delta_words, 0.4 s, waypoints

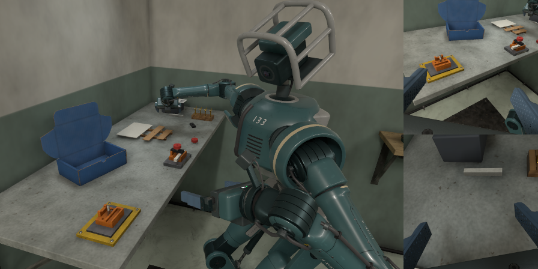R -166 495 1482, -4 65 76, 100 -1 6, 110. L 29 348 503, -59 34 73, 80 14 59, 110. Base. Camera 585, 1 39 92, 100 -4 0

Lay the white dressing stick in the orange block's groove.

R right 19 down 21 away 112 tipaway 3 cw 16 L right 0 B500500500
